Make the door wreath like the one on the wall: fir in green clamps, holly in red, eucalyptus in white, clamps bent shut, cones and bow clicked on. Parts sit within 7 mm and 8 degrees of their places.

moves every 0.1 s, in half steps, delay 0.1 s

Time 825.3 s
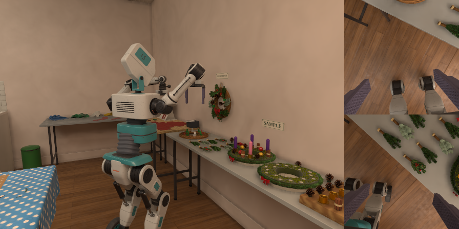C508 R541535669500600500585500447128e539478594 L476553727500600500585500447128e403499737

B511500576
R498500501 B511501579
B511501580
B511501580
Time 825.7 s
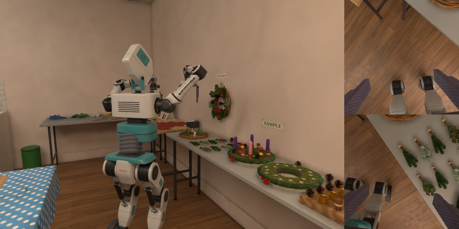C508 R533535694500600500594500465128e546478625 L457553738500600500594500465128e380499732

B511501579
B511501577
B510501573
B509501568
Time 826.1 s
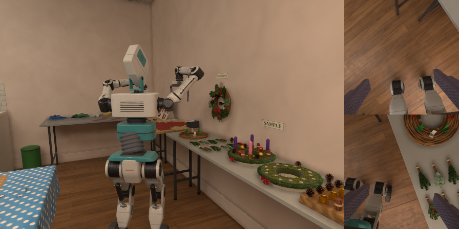C508 R513535725500600500600500492128e545478658 L428553747500600500600500492128e359499722

B509500563
R502500500 B508500556
L502500500 B507500548
B506500540
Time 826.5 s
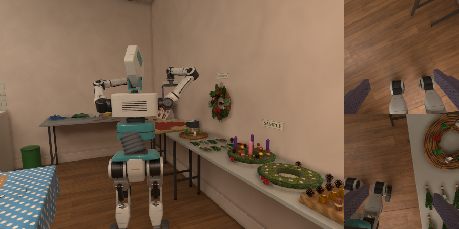C508 R494535743500600500599500511128e538478683 L407553748500600500599500511128e343499710

B504500532
R502500500 B503500523
L502500500 B502500513
R502500498 B502500504
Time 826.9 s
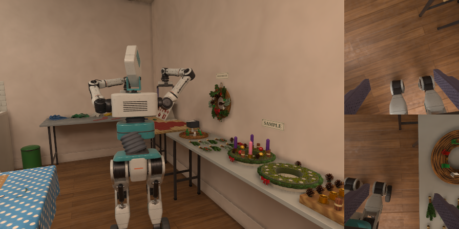C508 R483535751500600500598500521128e533478696 L396553747500600500598500521128e337499703

B508500499
B519500499
B531500500
B541500500
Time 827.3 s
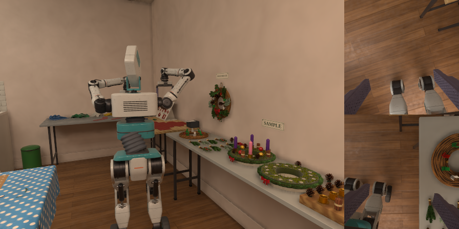C508 R482535754500600501598500522128e533478700 L395553750500600500598500522128e336499706

B550500500
B557500500
R500500502 B561500500
B564500500
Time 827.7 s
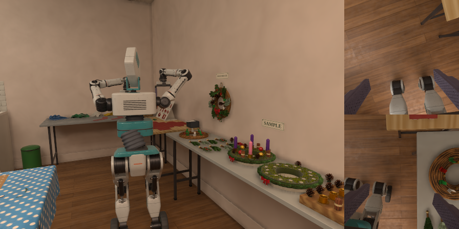C508 R478535775500600500598500522128e528478720 L390553771500600500598500522128e331499726

B565500499
B565500499
B561500500
B556500500
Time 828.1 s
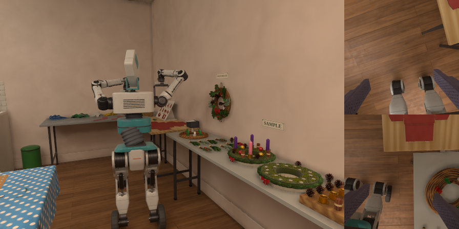C508 R472535799500600500598500522128e522478748 L385553795500600500598500522128e325499754

B549500500
B541500500
B531500500
B520500500
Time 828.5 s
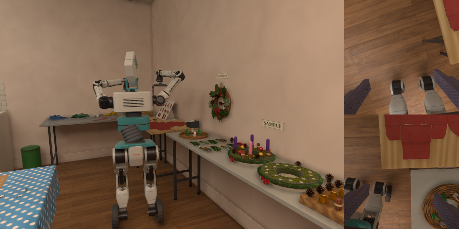C508 R467535825500600500598500522128e517478769 L379553821500600500598500522128e320499776

B509500499
B502500496
B501500489
B504500480
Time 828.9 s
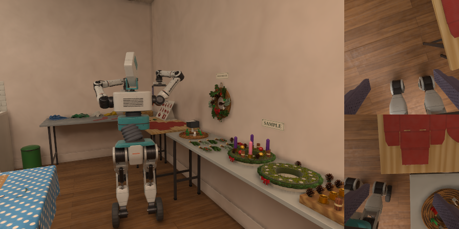C508 R466535829500600500598500521128e516478774 L379553826500600500598500521128e319499782

L502500502 B507500471
B509500463
R502500500 B510500455
B511499447
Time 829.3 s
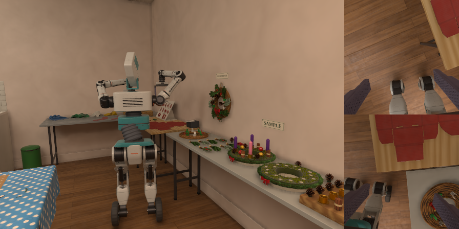C508 R474535827500600500599500513128e520478768 L387553831500600500599500513128e324498792

R502500500 L500500502 B512499440
L502500502 B514499435
B515499430
R500500500 B516499426
